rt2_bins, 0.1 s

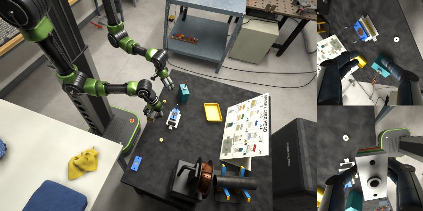R 484 -124 180, -11 0 -99, -99 1 11, 33, tips 0 -24 144, 12 26 146, -12 26 146. L 512 92 218, 49 -16 -86, -64 61 -48, 52, tips 0 36 146, 12 -34 146, -12 -34 147. Base. Camera 660 -607 1054, -16 54 -83, 94 33 4

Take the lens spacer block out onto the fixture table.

0 128 128 114 128 128 128 217 128 128 128 128 128 128 128 128 128 133 122 130 147 129 92 149 128 128 128 128 128 128 128 128 128 128 128 128
